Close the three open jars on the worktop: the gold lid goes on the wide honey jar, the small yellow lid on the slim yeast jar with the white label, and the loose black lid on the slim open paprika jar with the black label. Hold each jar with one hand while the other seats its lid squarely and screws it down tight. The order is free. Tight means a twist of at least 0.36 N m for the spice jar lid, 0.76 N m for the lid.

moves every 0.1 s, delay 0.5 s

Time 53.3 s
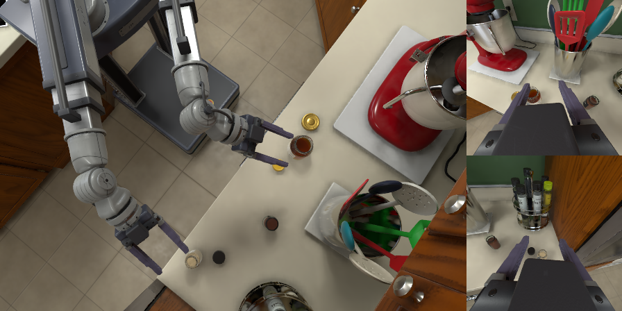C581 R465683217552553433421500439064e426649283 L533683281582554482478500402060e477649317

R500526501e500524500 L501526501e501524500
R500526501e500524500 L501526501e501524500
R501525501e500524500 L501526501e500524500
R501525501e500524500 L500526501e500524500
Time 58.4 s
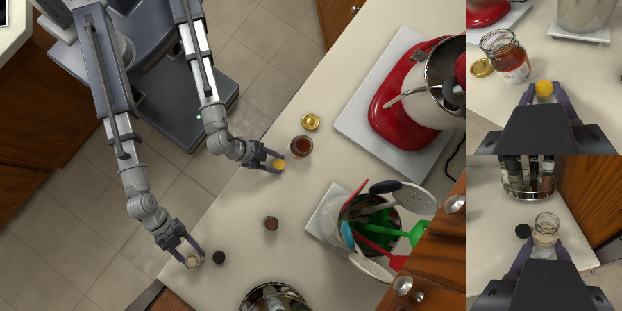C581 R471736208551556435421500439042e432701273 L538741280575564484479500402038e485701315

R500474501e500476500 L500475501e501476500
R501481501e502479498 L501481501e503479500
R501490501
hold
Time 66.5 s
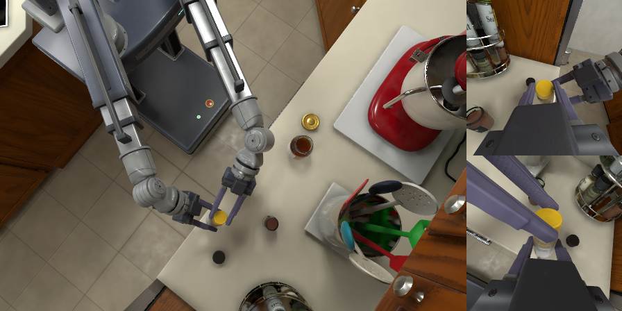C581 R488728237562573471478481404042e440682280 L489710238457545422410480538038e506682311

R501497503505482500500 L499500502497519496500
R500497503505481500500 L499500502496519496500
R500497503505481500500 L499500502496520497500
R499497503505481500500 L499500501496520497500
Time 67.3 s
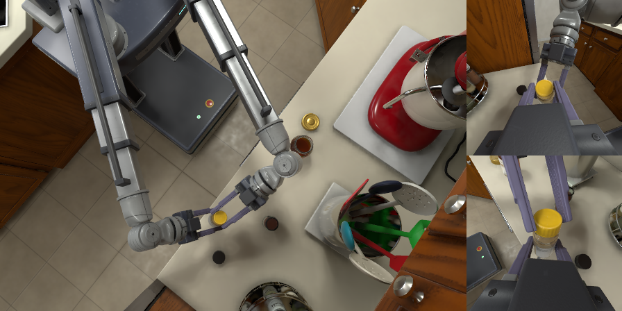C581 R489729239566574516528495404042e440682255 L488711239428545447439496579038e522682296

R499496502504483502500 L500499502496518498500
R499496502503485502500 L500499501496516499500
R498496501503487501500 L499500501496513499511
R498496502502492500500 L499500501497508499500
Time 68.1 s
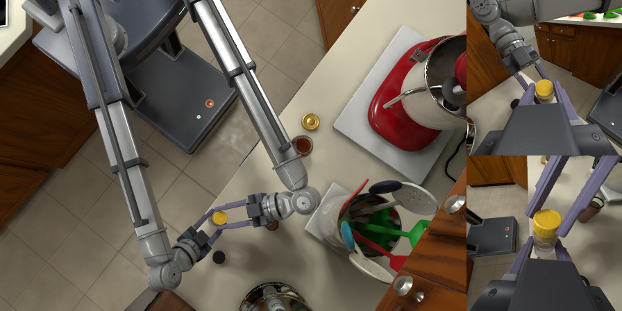C581 R488729240546574550568506427042e451682232 L488711240413545481482506598038e532682274

R500499500 L500498502500499500500
R501499500499506500500 L501498501502494500500
R501499501498513499500 L501499501503488500500
R501499502496518497500 L500498501504483501500
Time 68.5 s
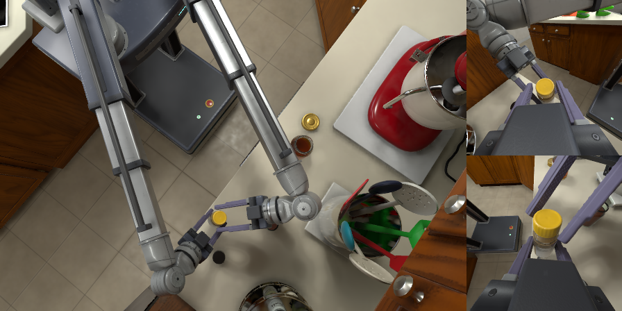C581 R488728240543572554573508432042e453682230 L488711239412546486489509599049e532682271

R501498501496519497500 L500498501504481501500
R501498500496519498500 L500498500504480502500
R501498499496519498500 L501499500504480502500
R501498500496520498500 L500498500504481502500
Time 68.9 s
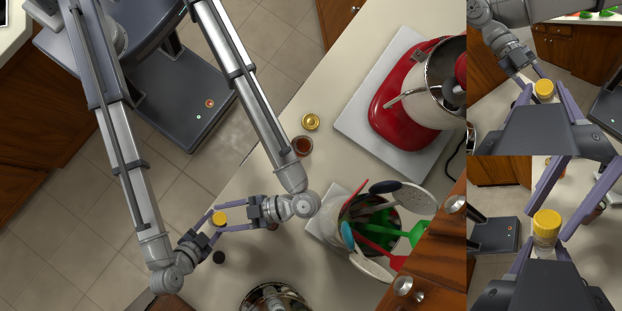C581 R488728239545573552569507428042e452682230 L488711239413546483484507598049e532682272

R501498500495520498500 L501499500504480502500
R501498500495520499500 L500498500503481503500
R500499499495519499500 L501498501503480503500
R499498499495519499500 L501499501503481503500
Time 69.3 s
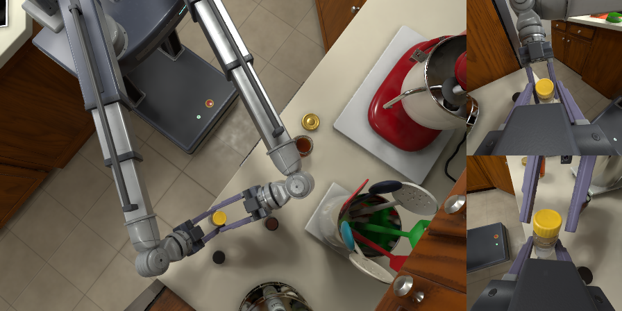C581 R488728239558573536552502414042e445682241 L488711239418546465462502592049e528682283

R499498499495519500500 L501499501504480504500
R499498499495519500500 L501498500504481504500
R499498499495519500500 L501498500503481505500
R498498499494520501500 L501498500503481505500
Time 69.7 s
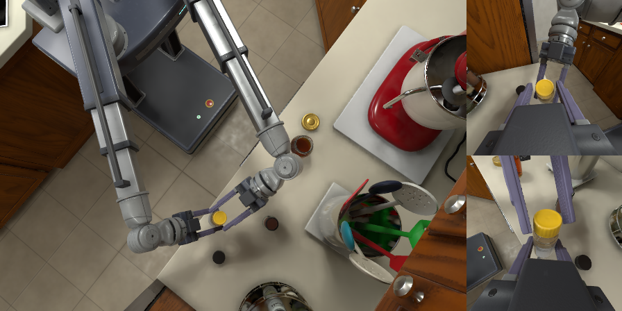C581 R489728239567573514526495404042e439682254 L488711239429546447439495579049e522682294

R498498499493519502500 L501498500503481506500
R497497499493518502500 L502498501503482506500
R497497498493517502500 L501498501503483507500
R497497498493515503500 L501498501503485507500
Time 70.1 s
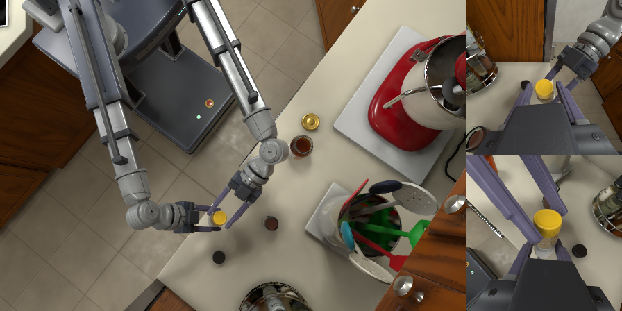C581 R488728238568573489496488401042e438682267 L488711238445546430418487556049e514682304

R497497499494512503500 L501498500502488506500
R498497500496507502500 L501499500501493504500
L500499501
R500499500500501500500 L500499501
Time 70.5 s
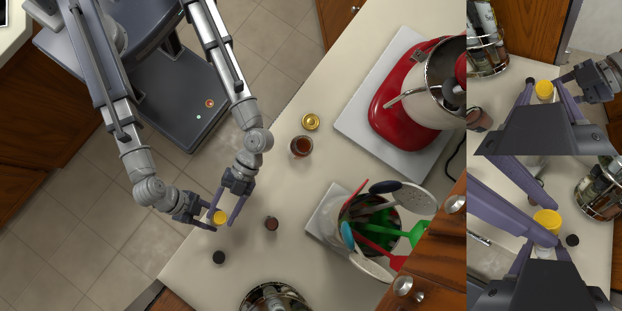C581 R487728237561572468474480406042e440682280 L489711238459545421409479536049e505682311

L500499501500500500460
L500499501500500500460
L500499501500500500460
hold
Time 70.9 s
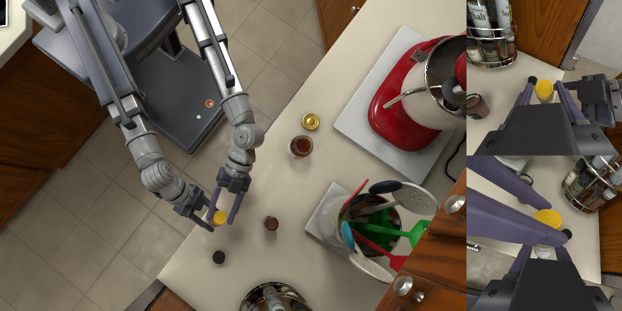C581 R486727236552571452459472413042e443682289 L489710238469545416406470519049e500682314

hold
L500499501500500500460
R501499501500499500500 L500499501499501499500
R502500502502494499500 L500499501499505497500
R503501503505489498500 L499499501498510495500
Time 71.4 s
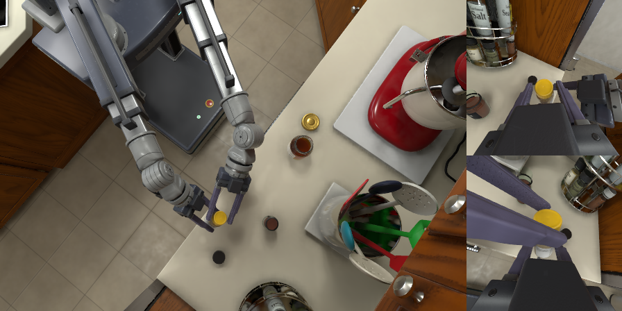C581 R486727236552571452458472414042e443682289 L489711238469545416407470519049e500682314

R504501503507485497500 L499500500497514493500
R504501504507483497500 L499500501497517493500
R504500504507482498500 L499499501496518493500
R503499504506481498500 L499499501496519494500
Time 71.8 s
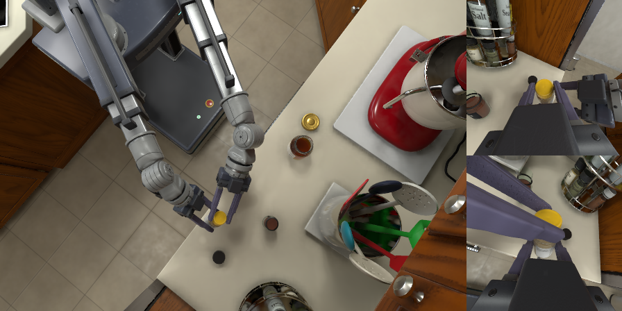C581 R486727236552571452459472413042e443682288 L489711238469545416406470519038e500682314

R503499504506481499500 L499499501496519495500
R503499504506480499500 L499499502496520495500
R502499504506480500500 L499499502496520496500
R501499503505480500500 L499499501496519496500
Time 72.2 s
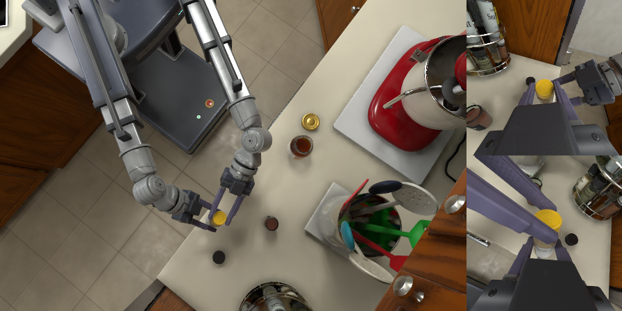C581 R487727237562572469475481405042e439682280 L489711238458546421409479536038e506682311

R501498503505481500500 L499499501496519497500
R501498503505481501500 L499499501496520497500
R500498503505480501500 L499499502496520497500
R500498503505480501500 L499499502495520497500
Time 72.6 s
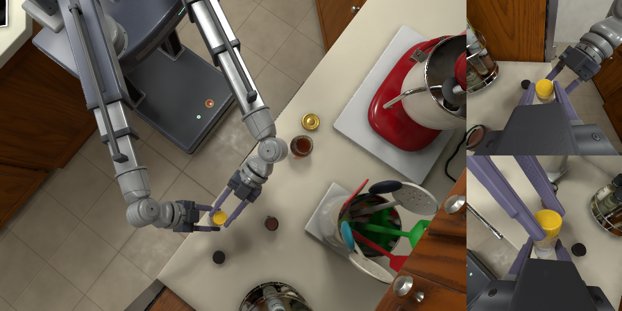C581 R488728238568573492501489401042e438682267 L488711238442546433421489560038e514682304

R499498503504481501500 L499498502495519498500
R499497503504481502500 L500498502496519498500
R499497503504482502500 L499498502496518499500
R499497502504483502500 L500498502496516499500
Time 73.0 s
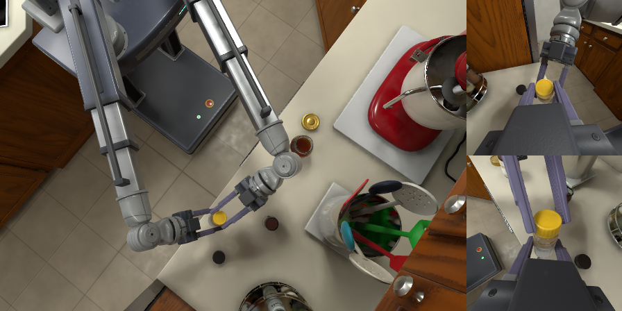C581 R489728239567573516527495404042e440682253 L488711239428546448440495580038e522682294

R498497503504485502500 L499498502496514499500
R499497503503487501500 L500498502496512499500
R499497502502491501500 L500498502497509499500
L500499501
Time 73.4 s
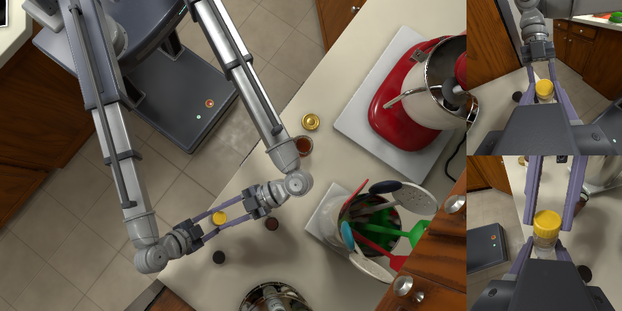C581 R489728239558573536551501414042e445682241 L488711239418546466462502593038e528682283

hold
hold
hold
R500498502501499500500 L500499501499501500522
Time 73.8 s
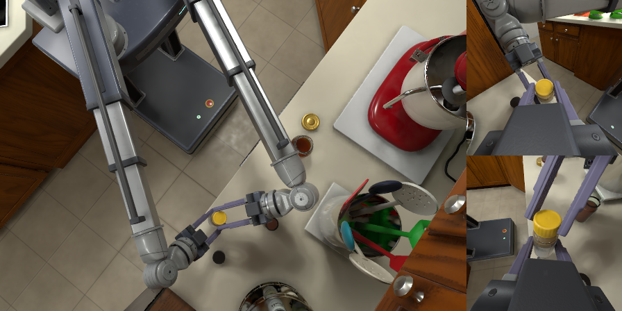C581 R488728240550573547564505424042e449682233 L488711239414546478477505597038e531682276

R500498502501500500500 L500499501499499500500
hold
R501498501501501500500 L503499501
R505497500501506499500 L514499504
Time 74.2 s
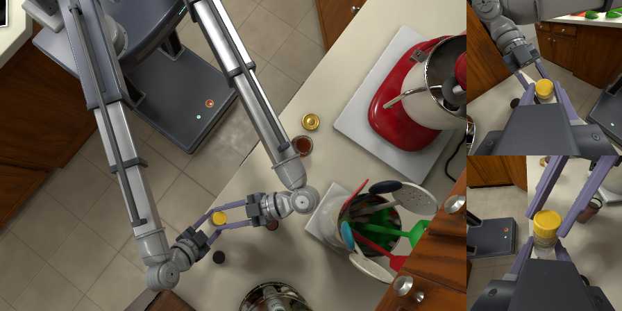C581 R488728240548573549567506426041e450682233 L488711239413546480481506598038e531682275

R509497498500511499500 L525499507500499500500
R512496497500516498500 L527499504500494500500
R513495496500519497500 L520500498500488500500
R511494494500520497500 L512500493501484499500
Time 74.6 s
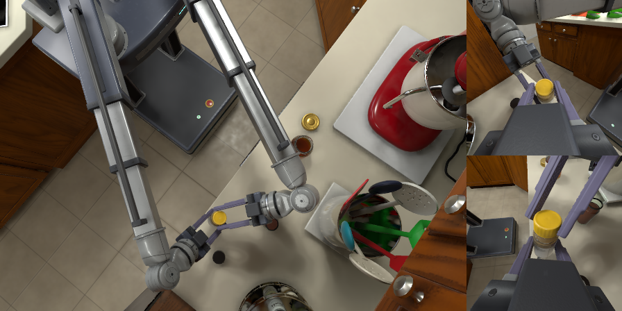C581 R488728240548573550568506427041e450682233 L488711240414546479480506598040e531682275

R510494492500520497500 L507500491501482500500
R509494490500519497500 L506500490501482500500
R507494489500519497500 L506500491500481500500
R505494488500520497500 L507500492500481499500
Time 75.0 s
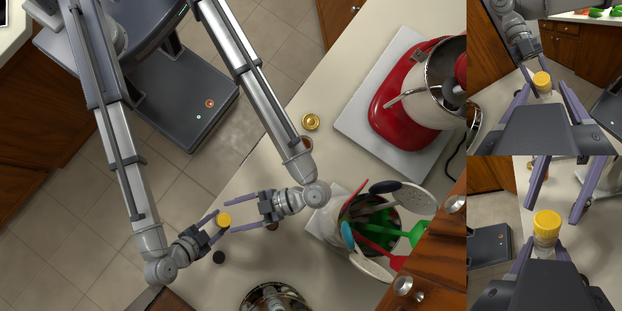C581 R492727238557571542554506416041e449682235 L496711240415546475475506597060e537682277

R503494487500520497500 L508500494501481500500
R501494486499519497500 L510500495501482500500
R499495485499519497500 L511500496501481500500
R496495484499520498500 L512500498501481500500
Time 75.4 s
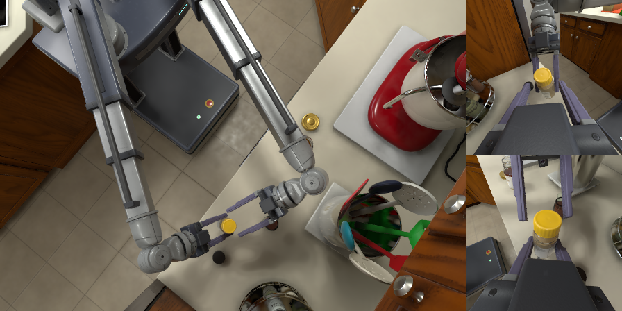C581 R496725235569569524530504405041e445682242 L500712236424547456452505588060e536682285

R494494484499520498500 L513500500501481500504
R491494484499519497500 L514500501501482500500
R489494484498519497500 L515500503501482500500
R486494484498520498500 L516500505501481500500
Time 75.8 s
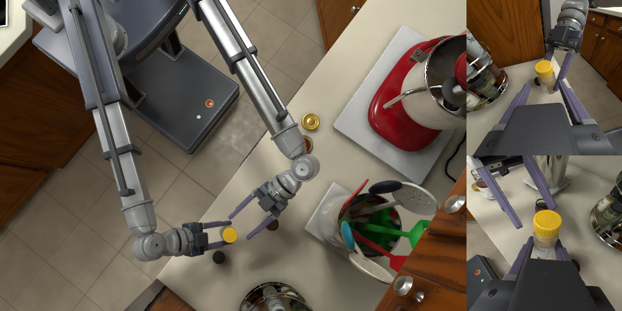C581 R497724229575566504503503400041e442682249 L503713233438548438431504572060e531682293

R484494485498520498500 L517500507501481500500
R482494485498520498500 L517500509501481500500
R479494485498519498500 L519500511501481500500
R477494486498519498500 L519500513501482500500
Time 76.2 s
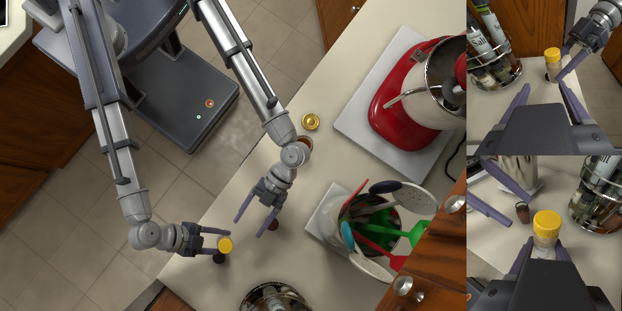C581 R494722222576563483476503403041e439682255 L509713233456549425415502552061e525682301

R475494487497519498500 L519500514501482501500
R475494490497518499500 L517500515500483501500
R476495491498517499500 L515500516500484500500
R479495493498514499500 L513500515501487500500
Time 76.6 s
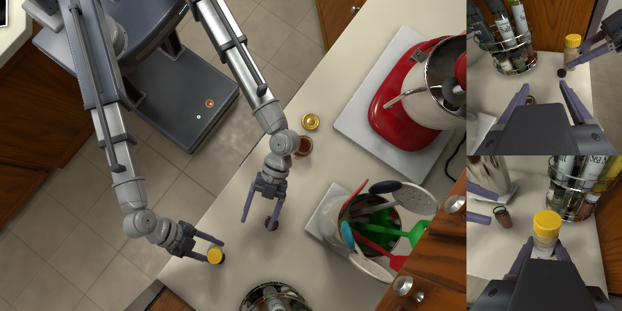C581 R488720216571561464453502412041e436682262 L515714235474550417405502531064e519682309

R483496495498511500500 L510500512501490500500
R490497498 L506500507500494500500
R497498500500502500500
hold
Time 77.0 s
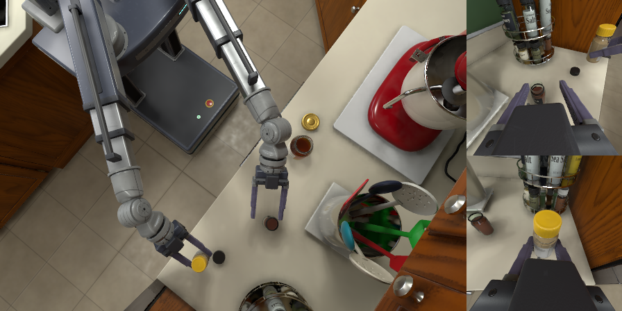C581 R477718210559557443430501429041e434682269 L523714241497551414400500504064e514682316

R500499501
hold
R500500502 L500501501
R500507501e501509502 L500508501e500509500
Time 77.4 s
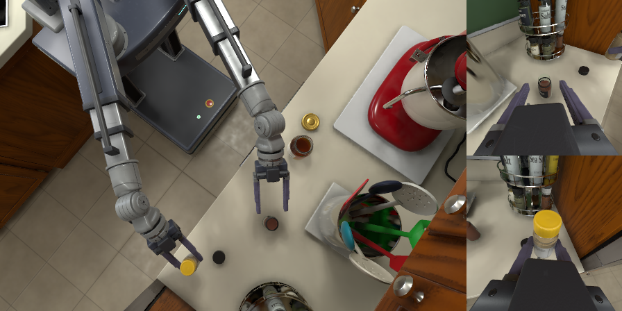C581 R471717208551556435422500438041e432682272 L526715244507551414400500492064e511682320

R500516501e501517501 L500516501e500517500
R500524501e502522500 L501524501e500522499
R500528501e502524499 L501529501e501524498
R501528501499501500500e502524499 L500529501e501524497
R501526501e502524500 L500527501e500524499
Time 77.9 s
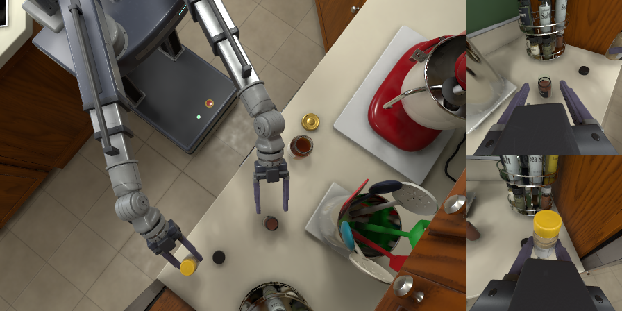C581 R471718208551556435421500438041e432682272 L526715244507551415400500492064e511682320

R500522501e500523501 L500523501e500523500
R500516501e498521502 L501516501e500521502
L500508501
R500500501 L500501501
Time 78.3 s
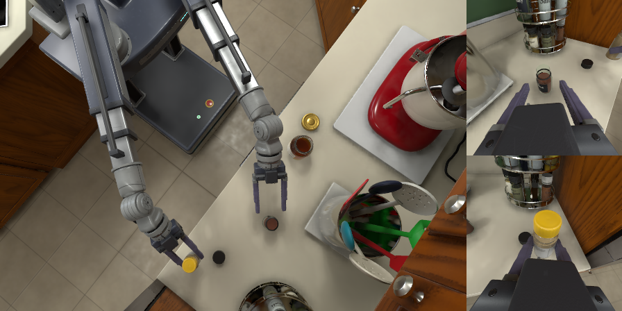C581 R471728208551557436421500438041e432691272 L526725244507553415400500492064e511691320

hold
hold
hold
R500499501500500500523
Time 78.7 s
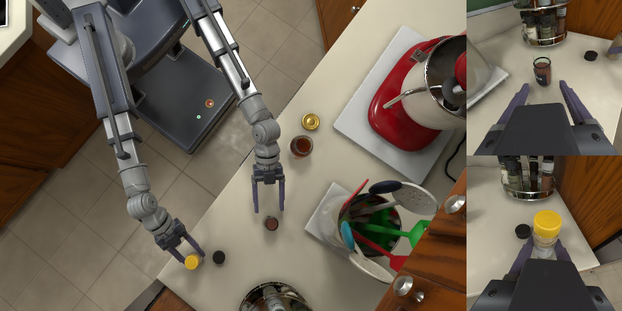C581 R471736208551556434421500439041e432700273 L526733244507551415400500492064e511700320

hold
hold
hold
hold
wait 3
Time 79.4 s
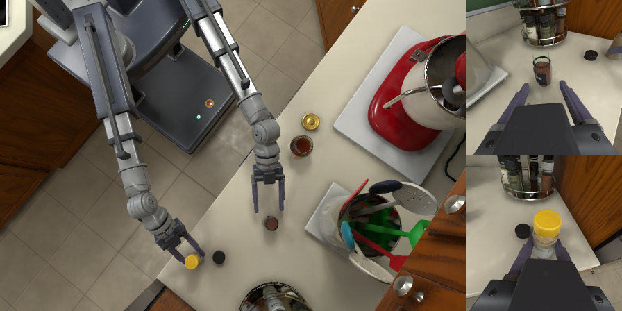C581 R471736208551556434421500439041e432701273 L526733244507552415400500492064e511701320

R499499503
R491499513
R485497524499501499500
R492492531497506498500
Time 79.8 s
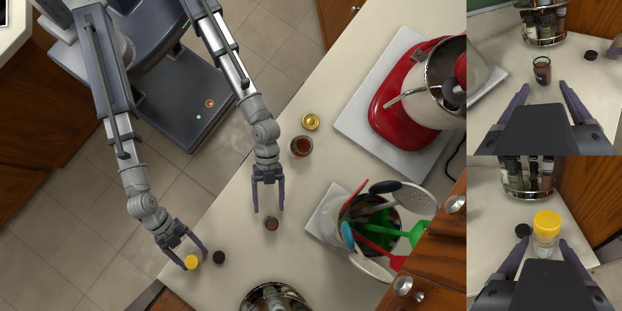C581 R471736208551556434421500439064e432701273 L526733244507552415400500492064e511701320

R505489530495512497500
R516489526495517498500
R521492520497518498495
R524494516498518499500
R523496512498519499500
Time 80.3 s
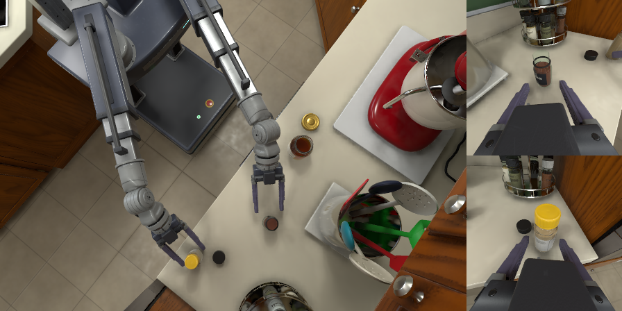C581 R468736212551556434421500439064e430701278 L526733244507552415400500492064e511701320

R523497506499520500500
R524499499500520500500
R521501486501517500500
R517503474502514500500
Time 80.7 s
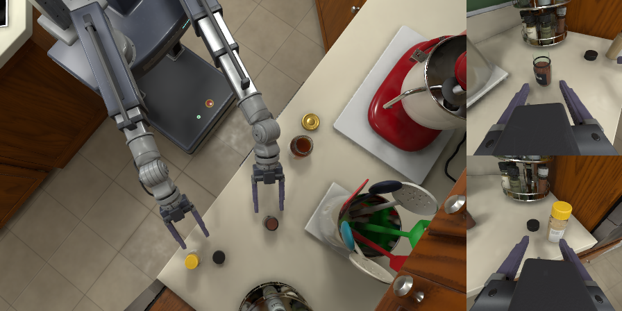C581 R473733223538550422410500456064e438701294 L526733244507552415400500492064e511701320

R511504468503509500500
R507504471
R502502482502501500500
R500500493
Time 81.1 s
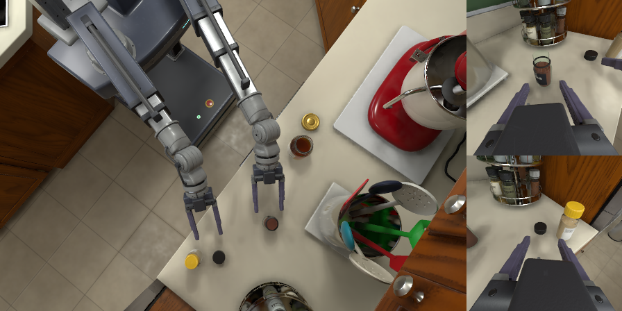C581 R482732226516550415402500481059e457701299 L526733244507552415400500492064e511701320

hold
hold
hold
hold
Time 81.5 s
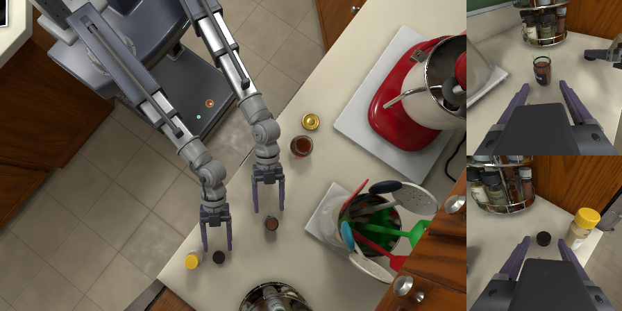C581 R488734215505552415400500495059e469701287 L526733244507552415400500492064e511701320

hold
R500499500
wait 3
R500504494503500500500 L501502492501500500500
R501510488506500500500 L502505483503500501500
R501513487507500500500 L502506477503500501500
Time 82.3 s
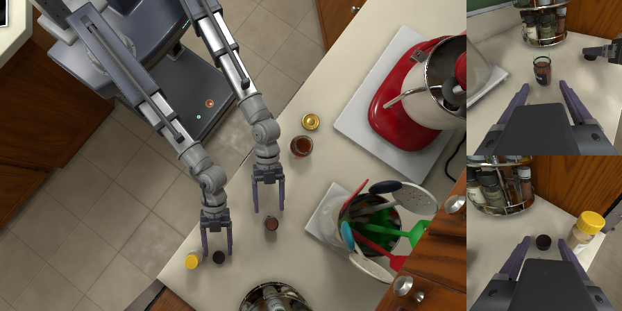C581 R488734212505553415400500495059e470701285 L526733244507551415400500492064e511701320

R501512492507500500500 L502505479503500500500
R500510497506500501500 L502502483
R500508499505500501500 L502501487501500500500
R500504500503500500500 L501500492
hold
